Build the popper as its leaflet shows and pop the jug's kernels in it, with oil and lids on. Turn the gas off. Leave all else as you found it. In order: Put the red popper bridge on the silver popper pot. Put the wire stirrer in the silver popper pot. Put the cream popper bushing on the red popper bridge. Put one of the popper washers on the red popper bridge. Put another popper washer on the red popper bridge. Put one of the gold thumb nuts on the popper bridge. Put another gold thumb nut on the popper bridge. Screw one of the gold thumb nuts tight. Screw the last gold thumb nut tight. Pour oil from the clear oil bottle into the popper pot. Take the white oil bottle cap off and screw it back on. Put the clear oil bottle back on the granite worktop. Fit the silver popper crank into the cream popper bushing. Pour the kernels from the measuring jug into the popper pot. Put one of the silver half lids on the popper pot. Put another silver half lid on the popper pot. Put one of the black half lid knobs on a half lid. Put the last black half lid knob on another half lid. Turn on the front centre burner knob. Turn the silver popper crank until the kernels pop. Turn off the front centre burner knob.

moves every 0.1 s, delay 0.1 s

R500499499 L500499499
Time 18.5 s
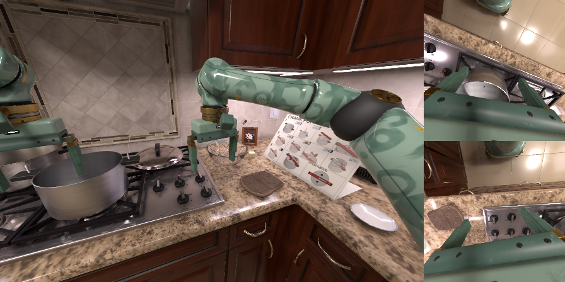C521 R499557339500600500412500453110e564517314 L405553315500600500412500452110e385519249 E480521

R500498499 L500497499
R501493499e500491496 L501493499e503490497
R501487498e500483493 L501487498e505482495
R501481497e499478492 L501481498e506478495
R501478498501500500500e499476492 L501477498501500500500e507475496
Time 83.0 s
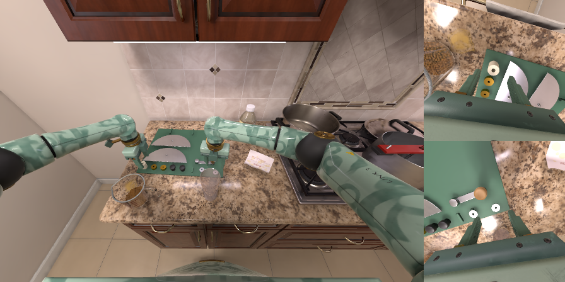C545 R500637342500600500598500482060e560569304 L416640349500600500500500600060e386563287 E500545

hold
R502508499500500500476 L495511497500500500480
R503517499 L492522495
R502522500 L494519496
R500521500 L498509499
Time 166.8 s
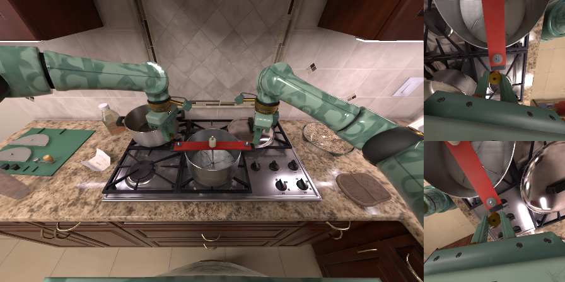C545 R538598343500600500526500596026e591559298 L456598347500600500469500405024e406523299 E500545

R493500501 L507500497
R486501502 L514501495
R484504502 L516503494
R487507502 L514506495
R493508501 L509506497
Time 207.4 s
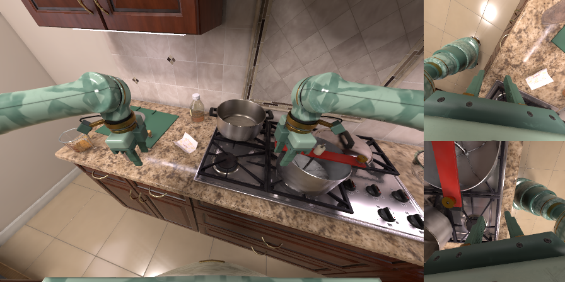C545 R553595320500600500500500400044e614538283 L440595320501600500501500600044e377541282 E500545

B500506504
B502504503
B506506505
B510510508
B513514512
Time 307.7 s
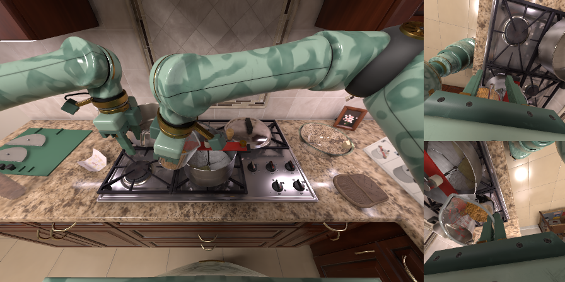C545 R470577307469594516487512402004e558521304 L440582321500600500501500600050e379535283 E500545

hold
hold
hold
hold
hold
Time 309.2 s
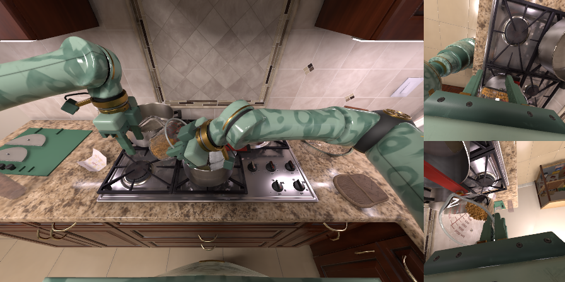C545 R468580314420556522480511403004e584556301 L440582321500600500501500600050e379535283 E500545

R506501502503500514500
R506502502502501513500
R506500501502500511500
R506500500502500509500
R506499499502500509500
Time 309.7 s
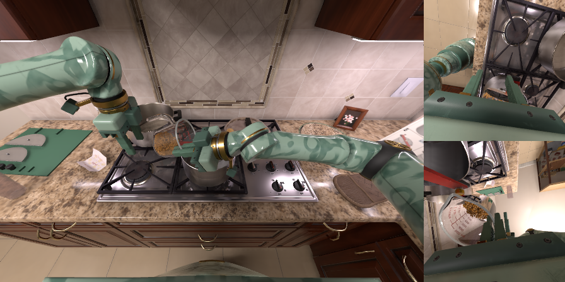C545 R471581315410537524478509403004e592569294 L440582321500600500501500600050e379535283 E500545

R506500499502500509500
R506500500502500509500
R506500500502500508500
R505500500501500507500
R505500499501501507500
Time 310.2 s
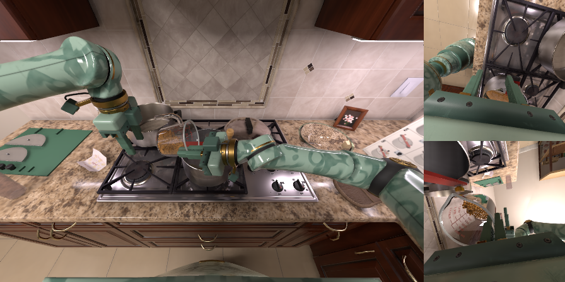C545 R474582315406524524477508403004e596576288 L440582321500600500501500600050e379535283 E500545

R505500499502501508500
R504500499502500508500
R504500500502500507500
R504500499502500507500
R504499498502500507500
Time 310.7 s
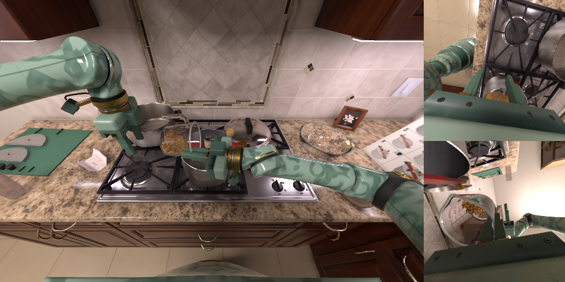C545 R477583315404512525475507403004e599582283 L440582321500600500501500600050e379535283 E500545

R504499498501500507500
R504499499502500507500
R504500499502500507500
R504500499502500507500
R503499499502500507500
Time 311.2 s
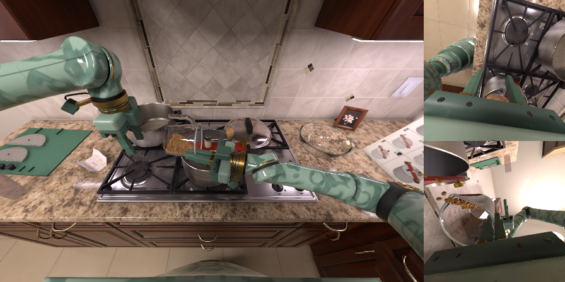C545 R479584315403500525475505403004e601586279 L440582321500600500501500600050e379535283 E500545

R503498499502500507500
R503498499501500507500
R504499499502500507500
R504499498502500507500
R503498498502500507500
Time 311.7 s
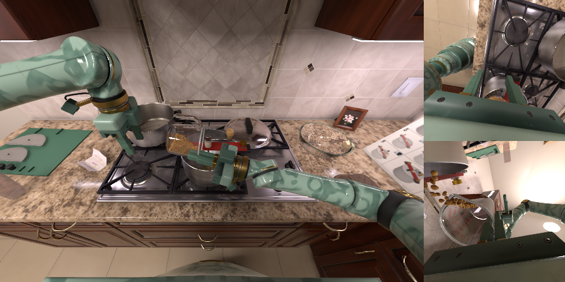C545 R481584314404488525474504403004e601589276 L440582321500600500501500600050e379535283 E500545

R503498498502500507500
R503498498502500508500
R504498498501500508500
R504498498502500508500
R504498498502500508500
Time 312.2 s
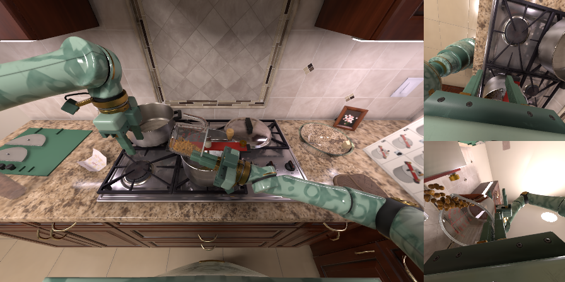C545 R483584314406475525474502404004e601592273 L440582321500600500501500600050e379535283 E500545

R504499498502500508500
R504498499502500508500
R504498499502500508500
R504499499502500508500
R502499498
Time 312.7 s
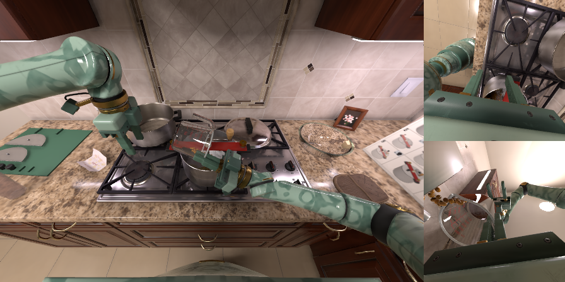C545 R485584313411462524474501404004e599596270 L440582321500600500501500600050e379535283 E500545

hold
R500497499501500501500
R500498499
hold
hold
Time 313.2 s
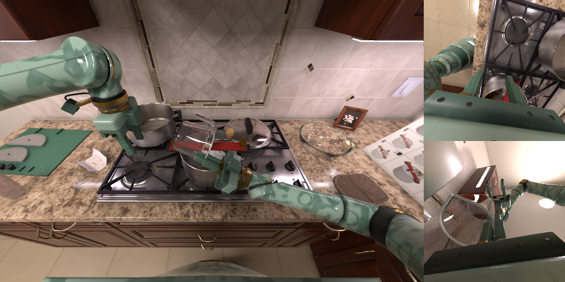C545 R485584313411461524474500404004e599596270 L440582321500600500501500600050e379535283 E500545

hold
hold
hold
hold
hold
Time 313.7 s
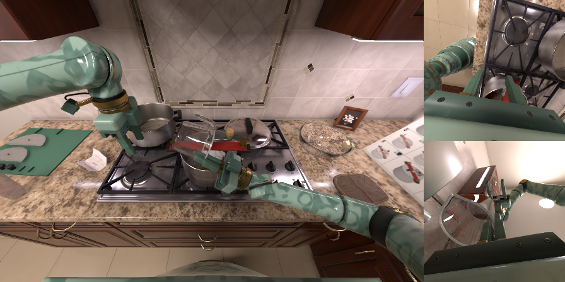C545 R485584313411461524474500404004e599596270 L440582321500600500501500600050e379535283 E500545

R492497500499500488500
R484497502498500475500
R482496502498499470500
R482496501498500471500
R481494501498500471500
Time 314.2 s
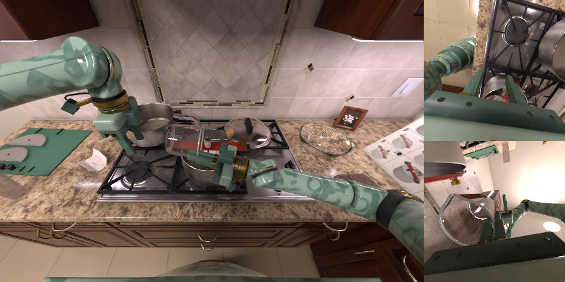C545 R478584314403502525475504403004e600586279 L440582321499600500501500600050e379535283 E500545

R481491499498500471500
R482490497498499471500
R484491495499499471500
R487491494499499471500
R491491492499500470500
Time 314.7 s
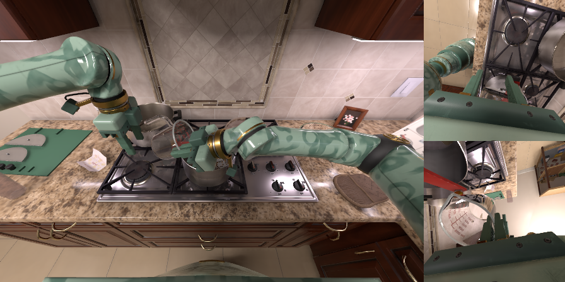C545 R469580313420556522480509403004e584558301 L440582321499600500501500600050e379535283 E500545

R495491490499500470500
R498492489498500471500
R505493489498499471500
R515495490498499473500
R533496493499499480500
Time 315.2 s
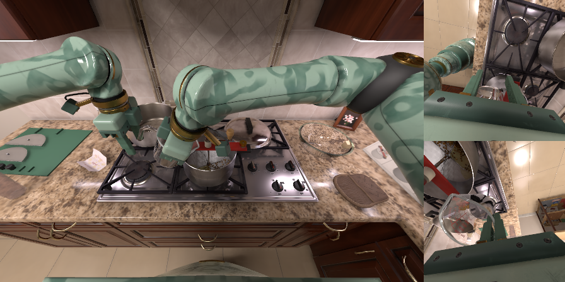C545 R471577307463592516487512402004e563525305 L440582321500600500501500600050e379535283 E500545

R548498497500499489500
R556499500501498494500
R557501501500498495500
R555501501500499495500
R554501501500499494500
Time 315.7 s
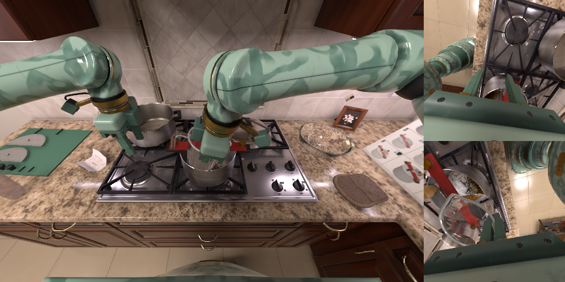C545 R498578306478596514491512401004e582521299 L440582321500600500501500600050e379535283 E500545

R554500500500499495500e544505481
R555500500500499495500e544509479
R556500501500499495500e544508475
R556500501501498495500e542507471
R554500500501498495500e539508469
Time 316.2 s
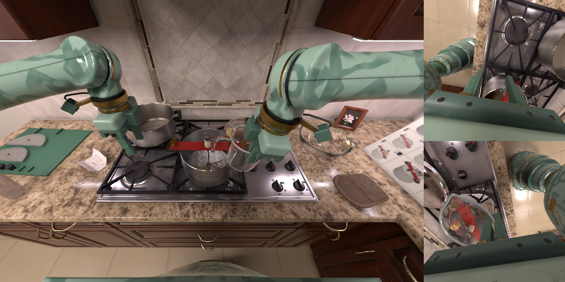C545 R527578306487598513495512401004e605524287 L440582321500600500501500600050e379535283 E500545

R554500500500499495500e536508467
R555500500500499495500
R556500501500499495500
R556501500500499495500
R551501500501499495500
